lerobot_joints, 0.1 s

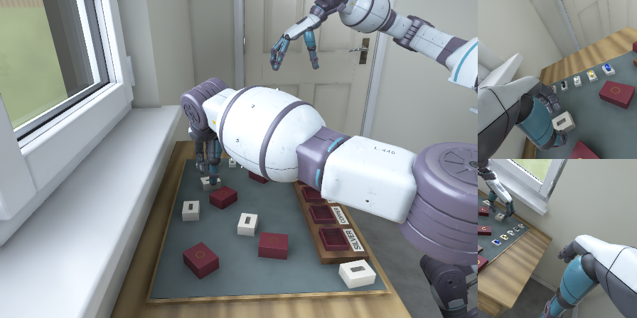R joints 81 99 -22 118 -89 73 -154, 589 -512 265, 0 0 -100, 100 0 0, 119, tips 21 -14 152, 30 130 154, 6 130 155. L joints 120 17 -79 67 97 -63 -27, 892 -112 58, 0 0 -100, -28 96 0, 47, tips 21 -25 153, 34 -92 154, 9 -92 154. Torso joints 273. Base. Camera 843 619 452, -4 -90 -44, -100 5 -1
{"right_j1.pos": 81.0, "right_j2.pos": 98.9, "right_j3.pos": -21.7, "right_j4.pos": 118.4, "right_j5.pos": -88.7, "right_j6.pos": 73.5, "right_j7.pos": -154.1, "right_grip.pos": 100, "right_thumb_x.pos": 21.3, "right_thumb_y.pos": -13.6, "right_thumb_z.pos": 151.9, "right_index_x.pos": 29.9, "right_index_y.pos": 129.6, "right_index_z.pos": 153.6, "right_middle_x.pos": 5.8, "right_middle_y.pos": 130.3, "right_middle_z.pos": 154.5, "left_j1.pos": 120.2, "left_j2.pos": 16.8, "left_j3.pos": -78.6, "left_j4.pos": 67.3, "left_j5.pos": 96.9, "left_j6.pos": -62.7, "left_j7.pos": -27.4, "left_grip.pos": 39, "left_thumb_x.pos": 21.3, "left_thumb_y.pos": -24.7, "left_thumb_z.pos": 153.1, "left_index_x.pos": 33.7, "left_index_y.pos": -91.9, "left_index_z.pos": 154.2, "left_middle_x.pos": 9.3, "left_middle_y.pos": -92.0, "left_middle_z.pos": 154.2, "t1.pos": 273.1, "forward.pos": 0.0, "left.pos": 0.0, "turn_left.pos": 0.0}

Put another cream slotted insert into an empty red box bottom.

{"right_j1.pos": 81.1, "right_j2.pos": 99.0, "right_j3.pos": -21.7, "right_j4.pos": 118.4, "right_j5.pos": -88.7, "right_j6.pos": 73.5, "right_j7.pos": -154.1, "right_grip.pos": 100, "right_thumb_x.pos": 21.2, "right_thumb_y.pos": -13.5, "right_thumb_z.pos": 151.9, "right_index_x.pos": 30.0, "right_index_y.pos": 129.5, "right_index_z.pos": 153.6, "right_middle_x.pos": 5.7, "right_middle_y.pos": 130.2, "right_middle_z.pos": 154.5, "left_j1.pos": 119.5, "left_j2.pos": 16.8, "left_j3.pos": -78.7, "left_j4.pos": 67.3, "left_j5.pos": 96.5, "left_j6.pos": -62.2, "left_j7.pos": -27.5, "left_grip.pos": 39, "left_thumb_x.pos": 21.4, "left_thumb_y.pos": -25.5, "left_thumb_z.pos": 153.1, "left_index_x.pos": 33.8, "left_index_y.pos": -92.0, "left_index_z.pos": 154.2, "left_middle_x.pos": 9.3, "left_middle_y.pos": -91.4, "left_middle_z.pos": 155.0, "t1.pos": 273.1, "forward.pos": 0.2, "left.pos": 0.1, "turn_left.pos": 0.0}
